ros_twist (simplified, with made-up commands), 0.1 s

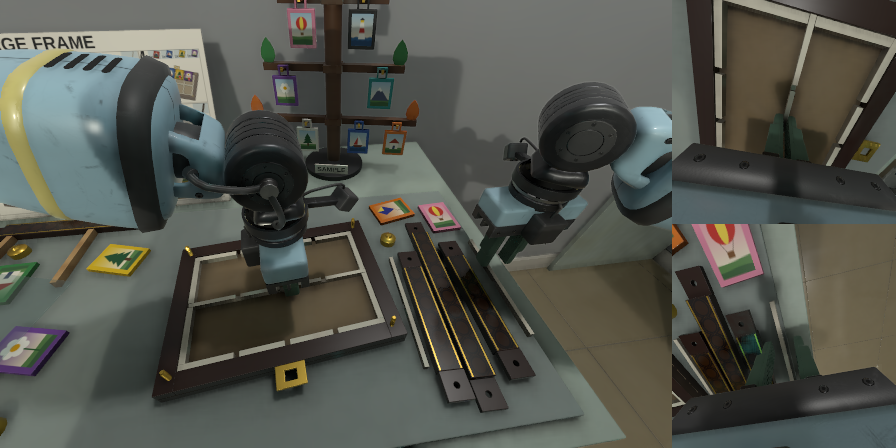R 488 -287 45, 1 0 -100, 2 -100 0, 28. L 478 31 36, 3 0 -100, -99 -12 -3, 5. Base. Camera 250 -9 376, 71 -8 -70, -11 -99 0

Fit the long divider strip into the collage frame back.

right_twist: {linear: {x: 0.000, y: 0.000, z: 0.000}, angular: {x: 0.00, y: 0.00, z: 0.00}}
right_gripper: {position: 0.028}
left_twist: {linear: {x: 0.000, y: 0.000, z: 0.000}, angular: {x: 0.00, y: 0.00, z: 0.00}}
left_gripper: {position: 0.020}
cmd_vel: {linear: {x: 0.000, y: 0.000}, angular: {z: 0.00}}
